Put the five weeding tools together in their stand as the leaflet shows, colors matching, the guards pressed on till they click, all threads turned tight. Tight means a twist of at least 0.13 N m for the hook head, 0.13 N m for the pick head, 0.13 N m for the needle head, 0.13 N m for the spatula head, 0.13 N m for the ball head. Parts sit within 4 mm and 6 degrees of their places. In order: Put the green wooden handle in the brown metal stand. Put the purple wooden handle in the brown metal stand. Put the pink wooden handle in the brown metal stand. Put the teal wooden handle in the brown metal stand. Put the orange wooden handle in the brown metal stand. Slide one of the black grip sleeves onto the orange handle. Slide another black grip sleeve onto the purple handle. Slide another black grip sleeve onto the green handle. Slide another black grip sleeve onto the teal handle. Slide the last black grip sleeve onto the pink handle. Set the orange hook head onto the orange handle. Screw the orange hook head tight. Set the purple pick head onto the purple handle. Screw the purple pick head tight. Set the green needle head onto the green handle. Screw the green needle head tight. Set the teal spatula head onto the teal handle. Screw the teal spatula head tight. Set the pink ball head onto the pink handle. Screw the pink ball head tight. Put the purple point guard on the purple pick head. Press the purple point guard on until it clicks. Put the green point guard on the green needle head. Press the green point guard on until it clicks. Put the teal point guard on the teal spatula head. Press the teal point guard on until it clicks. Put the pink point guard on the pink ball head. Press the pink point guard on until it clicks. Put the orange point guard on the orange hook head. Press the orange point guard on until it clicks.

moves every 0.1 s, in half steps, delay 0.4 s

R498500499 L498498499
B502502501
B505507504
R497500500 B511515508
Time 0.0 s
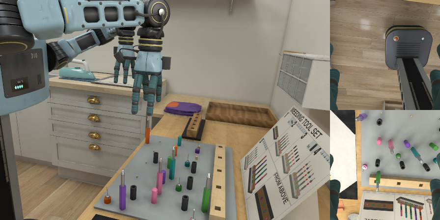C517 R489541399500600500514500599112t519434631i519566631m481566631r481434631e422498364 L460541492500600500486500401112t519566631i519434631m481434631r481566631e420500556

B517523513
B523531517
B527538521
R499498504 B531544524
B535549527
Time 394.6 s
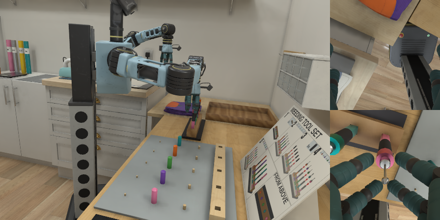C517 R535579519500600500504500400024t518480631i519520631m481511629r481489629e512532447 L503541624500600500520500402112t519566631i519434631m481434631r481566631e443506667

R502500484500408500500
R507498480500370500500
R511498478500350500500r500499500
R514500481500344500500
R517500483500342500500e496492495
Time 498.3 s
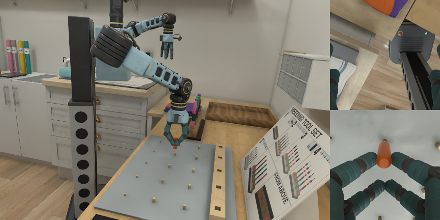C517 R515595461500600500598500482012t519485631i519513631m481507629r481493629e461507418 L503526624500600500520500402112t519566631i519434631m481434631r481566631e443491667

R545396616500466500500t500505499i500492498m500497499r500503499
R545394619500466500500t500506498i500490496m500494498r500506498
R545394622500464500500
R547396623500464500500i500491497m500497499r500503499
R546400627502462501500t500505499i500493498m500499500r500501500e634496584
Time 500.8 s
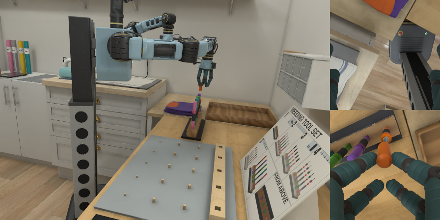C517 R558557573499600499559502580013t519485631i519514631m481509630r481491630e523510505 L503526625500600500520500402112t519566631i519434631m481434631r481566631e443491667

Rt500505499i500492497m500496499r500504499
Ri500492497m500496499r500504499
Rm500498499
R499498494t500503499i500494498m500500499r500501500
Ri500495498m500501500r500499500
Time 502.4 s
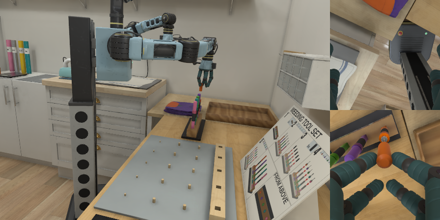C517 R558557573500600500559500581013t519485631i519514631m481509630r481491630e523510505 L503526625500600500520500402112t519566631i519434631m481434631r481566631e443491667

R498532499
R498532499e499508502
R498530499
R498526496
R498520496
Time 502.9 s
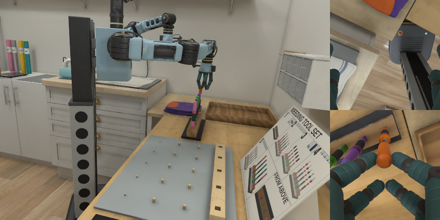C517 R558562573500600500559500581013t519485631i519514631m481508630r481492629e523512505 L503526625500600500520500402112t519566631i519434631m481434631r481566631e443491667

R498518496
R498514496
hold
hold
hold
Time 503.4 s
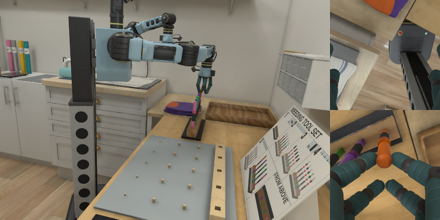C517 R558568573500600500559500581013t519485631i519514631m481508630r481492629e523514505 L503526625500600500520500402112t519566631i519434631m481434631r481566631e443491667

hold
R498500499t500502500i500498499
Rt500501500i500500501
Rt500498500i500502500m500502500r500498500
R497494498t500495500i500504500m500505500r500495500
R498476496
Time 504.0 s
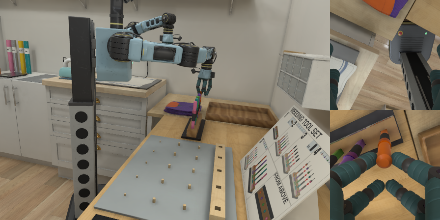C517 R558569573500600500559500581013t519485631i519514631m481508630r481492629e523515504 L503526625500600500520500402112t519566631i519434631m481434631r481566631e443491667

R498458496t500505500i500494500m500498501r500501502
R498462496t500505500i500494500m500498501r500501502
Rt500505500i500494500r500502501
R497492498t500505500i500494500m500496501r500504501
Rt500505500i500494500r500505500
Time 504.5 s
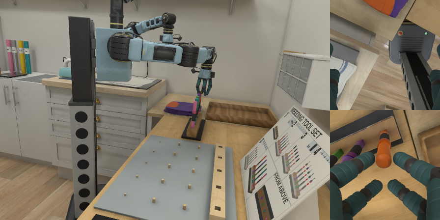C517 R558569573500600500559500581020t519481631i519517631m481512630r481488629e523515504 L503526625500600500520500402112t519566631i519434631m481434631r481566631e443491667

R497502498t500505500i500494500m500495500r500505500
Rt500505500r500504500
R498506496t500505500i500497500
R500512497t500505498i500492496m500491496r500509496
R500518497t500505498i500490496m500490496r500510496
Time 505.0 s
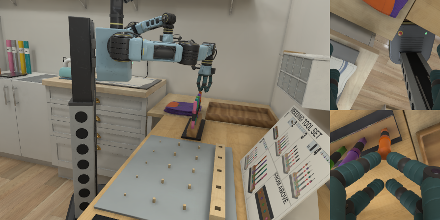C517 R558564573500600500559500581003t519489631i519509631m481508631r481492631e523513504 L503526625500600500520500402112t519566631i519434631m481434631r481566631e443491667

R498524496t500506497i500489495m500489495r500511495
R498526496m500489495
R500528497
hold
hold
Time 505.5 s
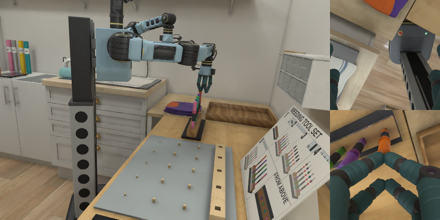C517 R558565573500600500559500581000t519493631i519506631m481506632r481494632e523514504 L503526624500600500520500402112t519566631i519434631m481434631r481566631e443491667

R501512496
R501498496
R501492496t500502499i500495498m500495497r500505497
R500490497t500494500i500505500m500505499r500495499
Rt500489500i500513500m500512499r500488499
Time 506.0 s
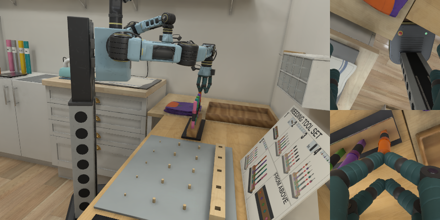C517 R558566573499600501559499581000t519493631i519506631m481506631r481494632e523514505 L503526624500600500520500402112t519566631i519434631m481434631r481566631e443491667

Rt500489500i500513500m500512500r500488500
R495498496
R497506498
R500520497
R500530497t500504500i500495500m500495500r500505500
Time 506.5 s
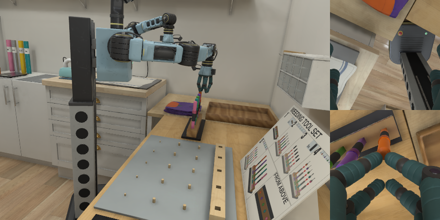C517 R558565573499600500559500581006t519487631i519510631m481510631r481490631e523514504 L503526625500600500520500402112t519566631i519434631m481434631r481566631e443491667

R498530496i500495500m500495500r500505500
R497520498t500504500
R497510498i500497499m500497499r500504499
Rt500506498i500490496m500491496r500510496
Rt500510496i500484493m500485493r500516493
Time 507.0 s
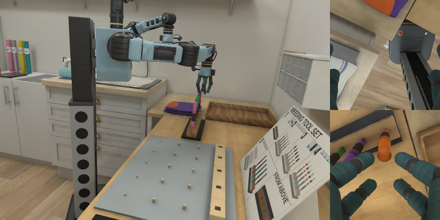C517 R558567573500600500559500581020t519482631i519518631m481518631r481482631e523515504 L503526625500600500520500402112t519566631i519434631m481434631r481566631e443491667

R500498497r500513494
R500492497i500486495m500492497r500508497
R498486496t500508497i500487495m500494498r500506498
R497480498i500488495r500505498
R497478498t500507498i500489496m500495498
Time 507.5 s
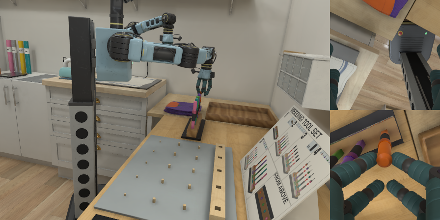C517 R558570573500600500559500581012t519486630i519513630m481507628r481494628e523516504 L503526625500600500520500402112t519566631i519434631m481434631r481566631e443491667

Rm500496498r500504498
Rt500506498i500490497m500497499r500503499
R498494496i500491497r500502499
Rt500505498i500492497m500498499r500501499
Rt500504499m500499500
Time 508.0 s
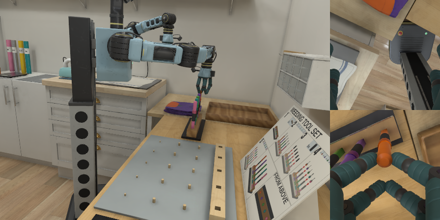C517 R558567573500600500559500581011t519486630i519513630m481507628r481494628e523515504 L503526625500600500520500402112t519566631i519434631m481434631r481566631e443491667

Ri500493498r500501500
R498500499
R498508499i500494498m500499500r500501500
R498516499t500504499m500501500r500499500
R498520496t500503499i500495498
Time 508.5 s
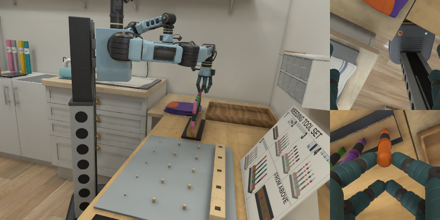C517 R558566573500600500559500581012t519485631i519514631m481507629r481493629e523515504 L503526625500600500520500402112t519566631i519434631m481434631r481566631e443491667

R498518496t500502499i500497499m500501500
Rt500501500i500499500m500499500
Rt500499500i500501500m500501500
R498498499t500497500i500503500m500503500r500497500
Rt500495500i500505500m500505501r500495501
Rt500493500i500507500m500511501r500489501
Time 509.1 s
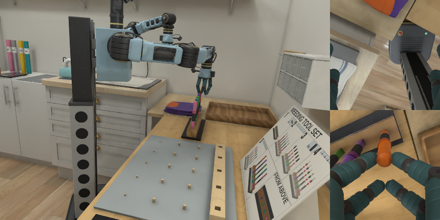C517 R558569573500600500559500581013t519485631i519514631m481508629r481492629e523516504 L503526625500600500520500402112t519566631i519434631m481434631r481566631e443491667

Rt500496500i500505500r500489502
Rm500508501
Rr500495501
Rm500503501
hold
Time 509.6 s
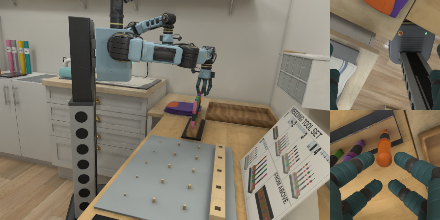C517 R558569573500600500559500581023t519480631i519519631m481513630r481487630e523516504 L503526625500600500520500402112t519566631i519434631m481434631r481566631e443491667

R498494496
R493470493e501480491
R486440485
R465412467
R444402447
R434410438
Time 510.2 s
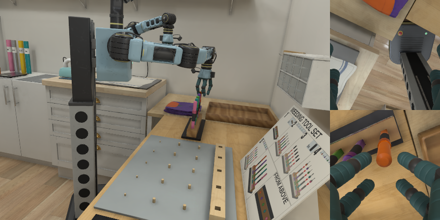C517 R558569573500600500559500581028t519478631i519522631m481521631r481479631e523516504 L503526625500600500520500402112t519566631i519434631m481434631r481566631e443491667

R436426439
R452450453
R468470469
R482486484
hold
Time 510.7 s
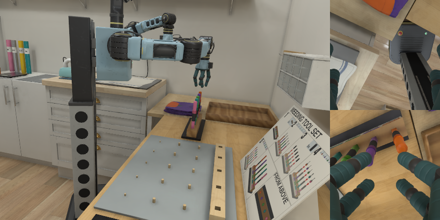C517 R551555567501600500559499581028t519478631i519522631m481522631r481478631e525510495 L503526625500600500520500402112t519566631i519434631m481434631r481566631e443491667

hold
hold
R498498496
hold
hold
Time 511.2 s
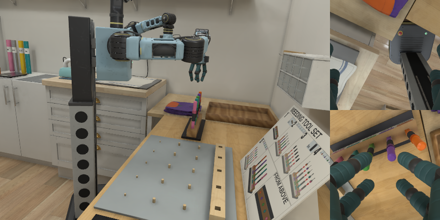C517 R545548561500600500559500581028t519478631i519522631m481522631r481478631e525508488 L503526625500600500520500402112t519566631i519434631m481434631r481566631e443491667

hold
hold
hold
hold
hold
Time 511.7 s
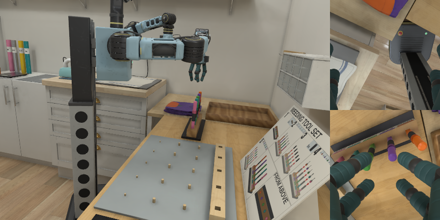C517 R545548561500600500559500581028t519478631i519522631m481522631r481478631e525508488 L503526625500600500520500402112t519566631i519434631m481434631r481566631e443491667

hold
hold
hold
hold
hold
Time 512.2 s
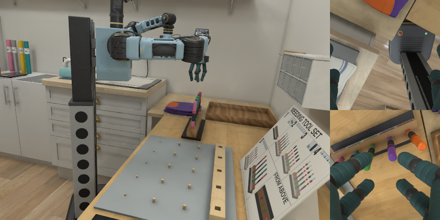C517 R545548561500600500559500581028t519478631i519522631m481522631r481478631e525508488 L503526625500600500520500402112t519566631i519434631m481434631r481566631e443491667

done
